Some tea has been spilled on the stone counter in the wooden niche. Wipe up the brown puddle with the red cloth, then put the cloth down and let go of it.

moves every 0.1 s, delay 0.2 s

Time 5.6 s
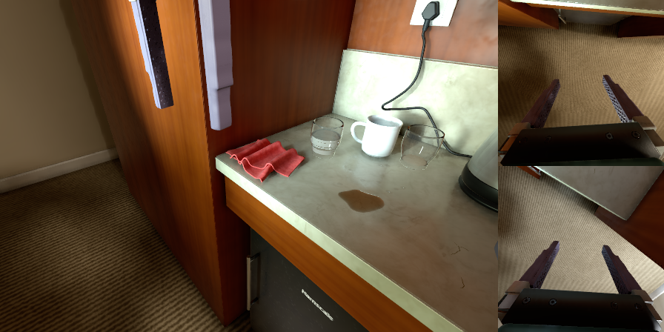C532 R547529270499600502588501452080e562480216 L485522313502600500575499434080e430471310

hold
L503503507504499498500
L506507519509497494500
L510512532514496491500
L512514540515496489500
L514516545516496489500
L514516546516496489500
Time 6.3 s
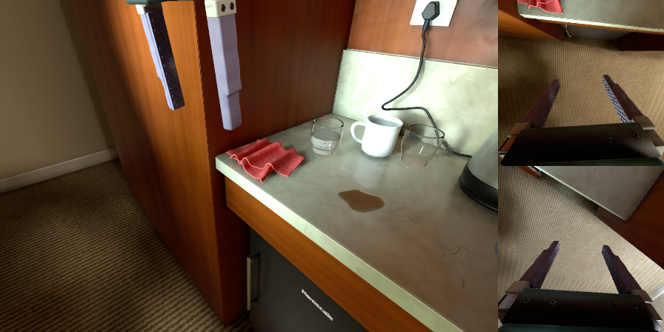C532 R547529270499600502588501452080e562480216 L488525321509599512577501437080e428472309

L514516547516496489500
L514516547517496489500
L514516547517496489500
L515516546517496489500
L514515546516496489500
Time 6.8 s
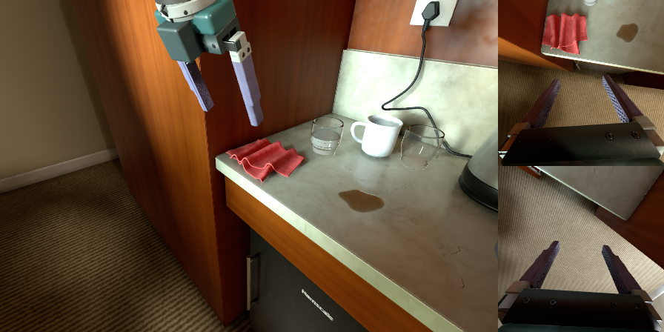C532 R547529270499600502588501452080e562480216 L494533343524590537582502442080e426474308

L514515546516496489500
L514515547517496488500
L514514546517496488500
L511512541516496489500
L510509535516496489500
